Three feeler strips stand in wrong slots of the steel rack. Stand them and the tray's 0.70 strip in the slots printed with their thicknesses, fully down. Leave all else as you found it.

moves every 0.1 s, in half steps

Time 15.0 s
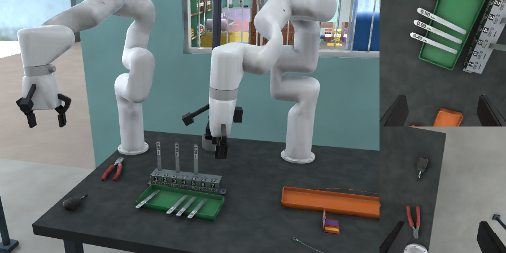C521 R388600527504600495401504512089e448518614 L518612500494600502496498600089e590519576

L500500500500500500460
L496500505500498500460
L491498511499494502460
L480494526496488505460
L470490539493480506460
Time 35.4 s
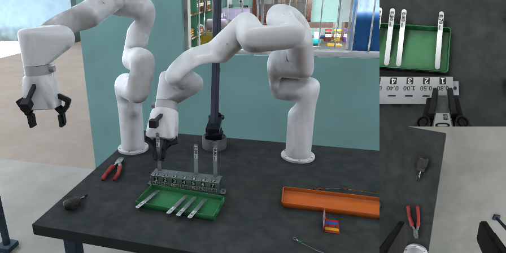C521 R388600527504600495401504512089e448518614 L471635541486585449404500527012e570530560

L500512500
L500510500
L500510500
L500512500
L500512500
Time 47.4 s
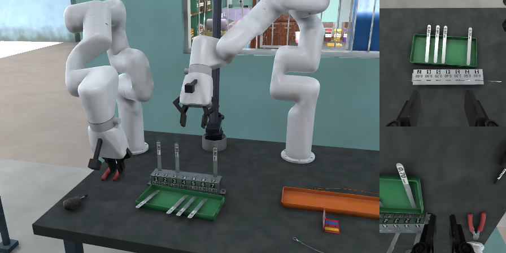C521 R445630510511595528405502530018e425523588 L503605538486586451404500528060e602521611

R582542476514506497500e468544423 L600492445
R568536479512506498500 L602494446
R556528485508504497500 L601494447
R531518489505504498500 L598492448
R521512492503502499500 L602494446
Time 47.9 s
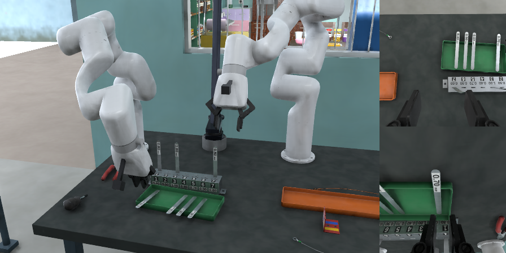C521 R461638505514592537406500535018e421533573 L529603524486586451404500528060e615526620

R511506496 L599494447
L601494447
R500498500 L601492447
L599492447
L598494448
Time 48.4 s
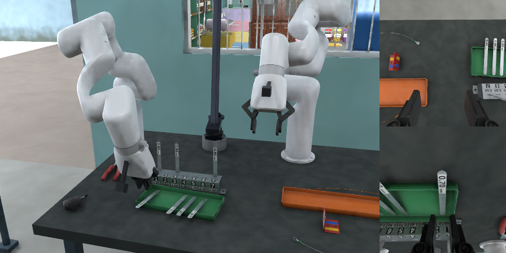C521 R462639505514592537406500535018e421533572 L556601510485586451404500528060e621531626

L592492452
L578494460
L560494467
L541498476
L526498485
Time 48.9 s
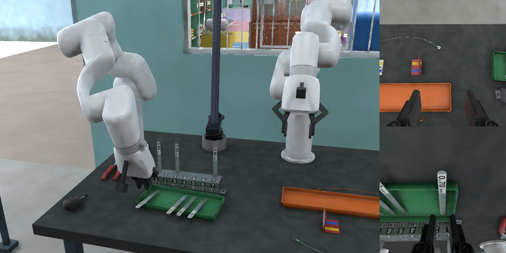C521 R462639505514592537406500535018e421533572 L574600501485586451404500528060e621531626

hold
L503498497
hold
hold
R502510505
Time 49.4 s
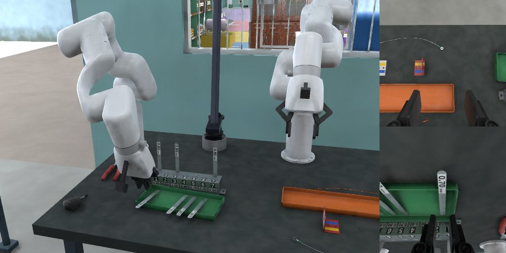C521 R462639505514592537406500535018e421533572 L576600500486586451404500528060e621531626

R504520511
R508532521
R510536522500498500500
R508538521
R504532515
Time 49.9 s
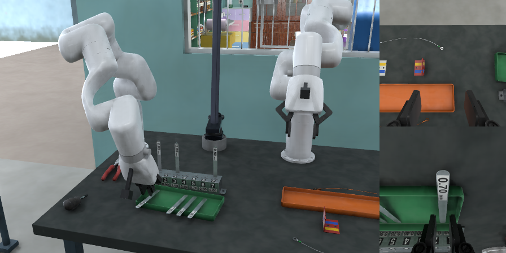C521 R464647510514592537406500535018e421534571 L576600500486586451404500528060e621531626

R504528511
R503524508
R500516504
R499510502
hold
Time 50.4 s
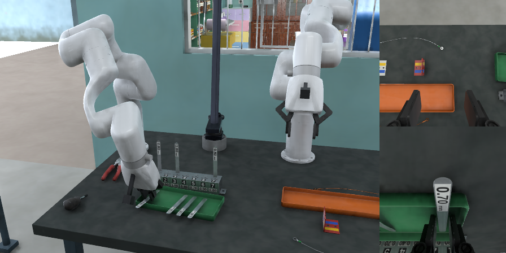C521 R465652511514592537406500534018e421535569 L576600500486586451404500528060e621531626

R500502500
hold
R500500500500500500488
hold
hold
hold
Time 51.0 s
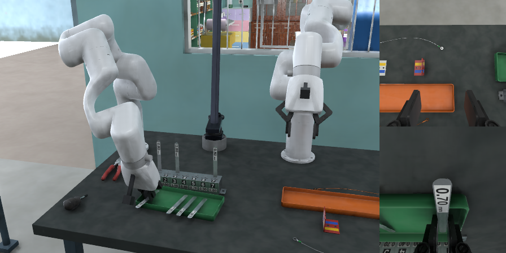C521 R465652511514592537406500534012e421535569 L576600500486586451404500528060e621531626

hold
hold
hold
hold
R500488500
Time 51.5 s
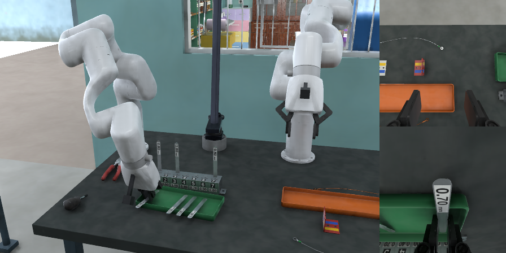C521 R465652511514592537406500534011e421535569 L576600500486586451404500528060e621531626

R502472501
R503452499497500501500
R502440501497500501500e507474534
R508444501490500502500e513470540
R515458504485498504500
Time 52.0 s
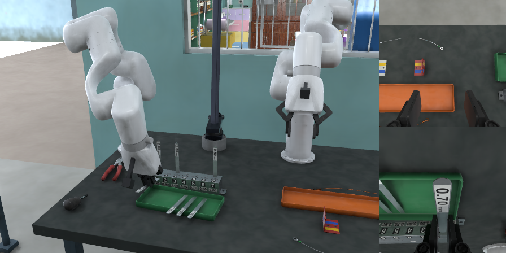C521 R466640511513594532406501534011e423530577 L576600500486586451404500528060e621531626

R525468508477498508500
R525472507469500511500
R530474511465498511500
R532474512462498512500
R531474509462498512500
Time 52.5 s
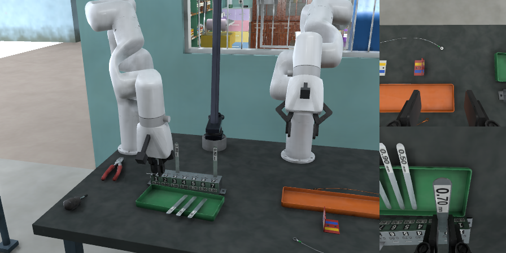C521 R473632514503600504406501533011e436520595 L576600500486586451404500528060e621531626

R531474509463498510500
R531472509463498510500
R530472511464500513500
R530472511464500513500
R533470510462498512500
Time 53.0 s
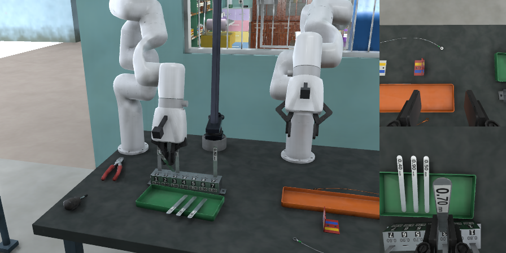C521 R481625516492596471405502531011e452519618 L576600500486586451404500528060e621531626

R533472510463498510500
R533470510462498512500
R531470509464498513500
R533470510465498511500
R530472511465498511500
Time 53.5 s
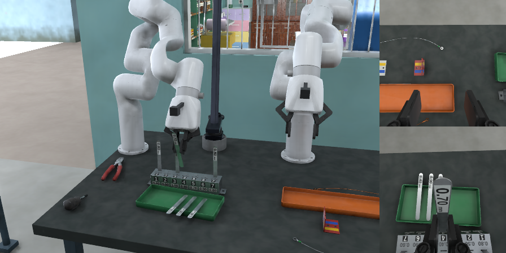C521 R490617519483580442404502529011e464527639 L576600500486586451404500528060e621531626

R532470512464498513500
R530472511465498511500
R530472511467498510500
R527478518472500510500
R529480530477498508500
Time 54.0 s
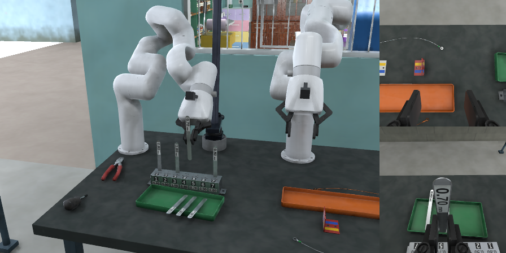C521 R498610523478557421404501528011e473543659 L576600500486586451404500528060e621531626

R523490547485500504500
R521502559492500503500
R518522554
R510542537
R506554518
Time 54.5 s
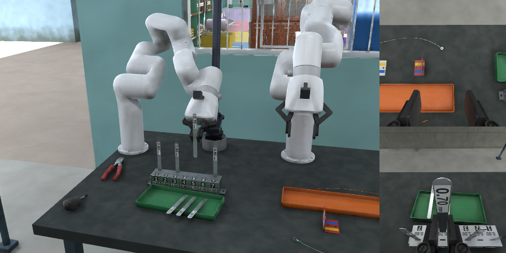C521 R502615535477553418404500527011e468553670 L576600500486586451404500528060e621531626

R504556506
R498542499
R499528502
R500512500
hold
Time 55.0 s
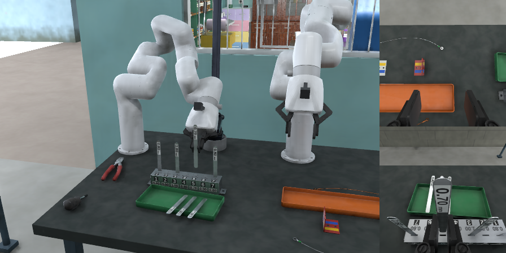C521 R502623535477553418404500527011e472555669 L576600500486586451404500528060e621531626

R500500500
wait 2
R500504500
R502510501
R502512501
R500510500
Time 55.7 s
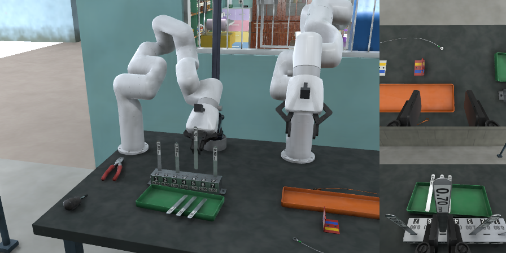C521 R502625535477553418404500527011e473555669 L576600500486586451404500528060e621531626

R500510500
R499512502
R502512501
R500512500
R500510500
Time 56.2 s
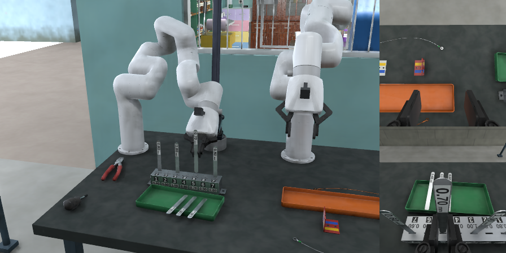C521 R502628535477553418404500527011e475556668 L576600500486586451404500528060e621531626

R500508500
R500508500
R500508500
R500506500
R500506500
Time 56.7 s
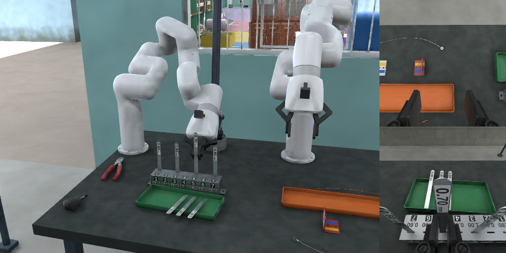C521 R502630535477553418404500527011e476556668 L576600500486586451404500528060e621531626

R500508500
R500508500
R500510500
R500512500
R500512500
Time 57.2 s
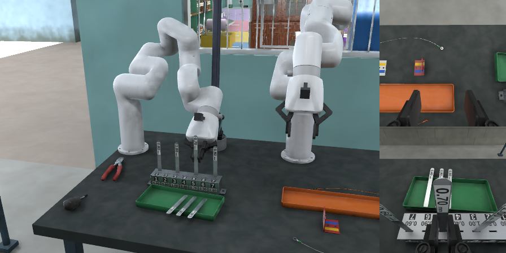C521 R502633535477553418404500527011e477557668 L576600500486586451404500528060e621531626

R500510500
R500512500
R500512500
R500512500
R500510500
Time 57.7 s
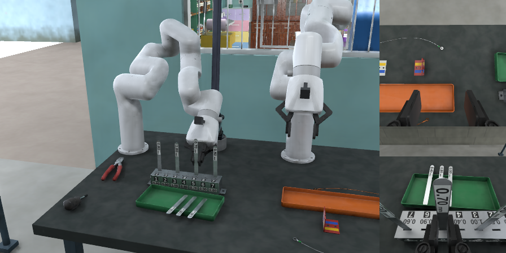C521 R502636535477553418404500527011e479559667 L576600500486586451404500528060e621531626

R500512500
R500512500
R500512500
R500512500501500498500
R500510500
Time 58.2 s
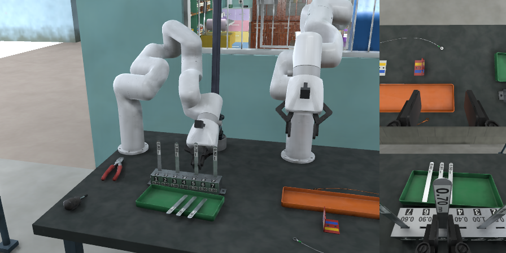C521 R502639535477553418404501527011e481560666 L576600500486586451404500528060e621531626

R500510500
hold
hold
R499502502
R499502502500500500500
hold
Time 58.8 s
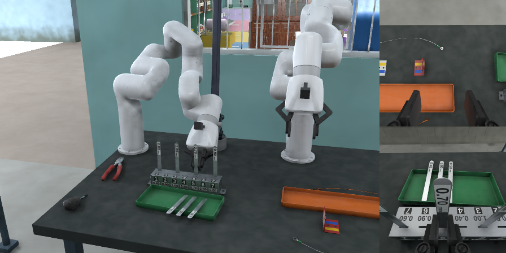C521 R502640535477553418404501527011e481561666 L576600500486586451404500528060e621531626

R500502500500500500510
hold
hold
hold
R501498503
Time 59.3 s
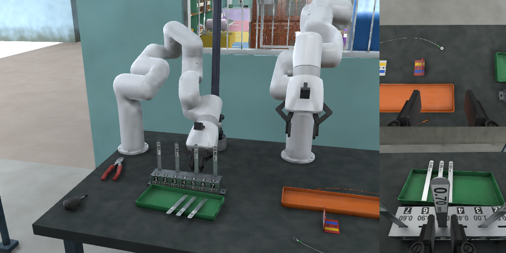C521 R502640535477553418404501527021e481561666 L576600500486586451404500528060e621531626

R503490508
R504480515
R508460527
R510440537500500500538
R510422528
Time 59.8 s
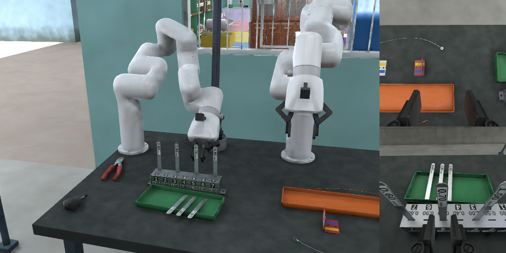C521 R504632541478553418404501527022e472557671 L576600500486586451404500528060e621531626

R503414514
R500420504
R500436500
R501454498
R500472500
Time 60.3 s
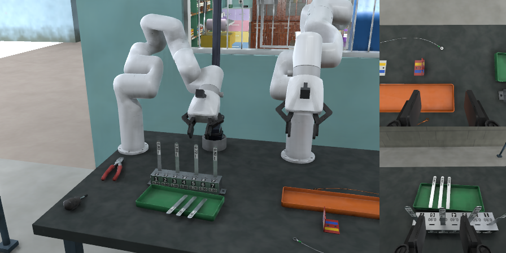C521 R504614542478553418404501527052e461554674 L576600500486586451404500528060e621531626

R500486500
hold
hold
hold
hold
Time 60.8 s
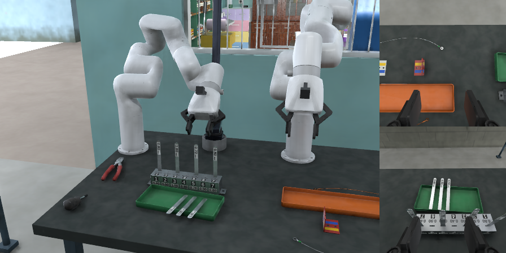C521 R504612542478553418404501527060e460554675 L576600500486586451404500528060e621531626

hold
hold
hold
hold
hold
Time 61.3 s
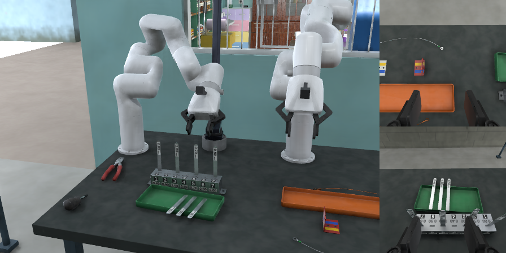C521 R504612542478553418404501527060e460554675 L576600500486586451404500528060e621531626

done
